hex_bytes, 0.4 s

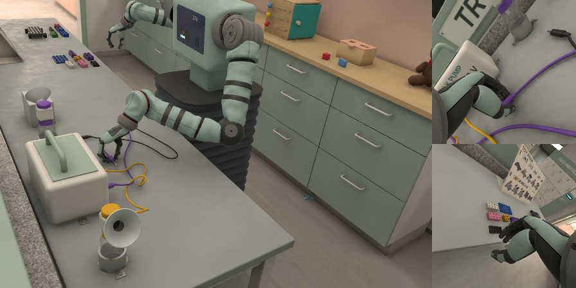R -414 592 1836, 0 100 0, -98 0 22, 26, tips 13 20 104, 18 59 105, 4 59 105. L -258 697 1042, 2 100 -3, 82 0 58, 17, tips 12 -24 104, 18 -53 105, 3 -53 105. Base. Camera 708, 6 51 86, 99 -11 0

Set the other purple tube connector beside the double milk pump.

800800800800800800AC7800800800800800800800800800803804807800800800E0780C7C17FD80484F7FD80082A801800800800
